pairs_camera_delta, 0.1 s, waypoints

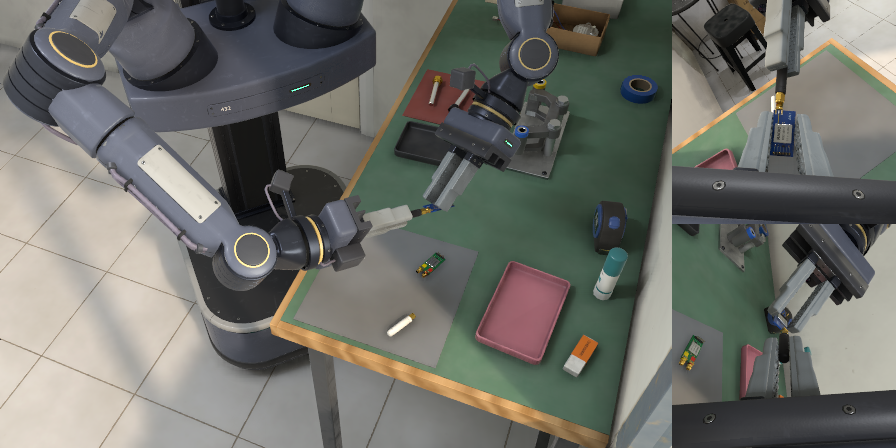R 85 -9 928, 88 -23 42, 29 -44 -85, 9. L 143 -37 955, -53 84 8, -47 -38 80, 19. Camera 863, -5 -65 -76

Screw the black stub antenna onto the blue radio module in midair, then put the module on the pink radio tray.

R: position x=+1 y=+0 z=+0 rotation rx=+35.1 ry=-8.7 rz=+17.0 grip=-9 | L: position x=+0 y=-1 z=+0 rotation rx=+0.1 ry=+0.1 rz=+0.1 grip=-19
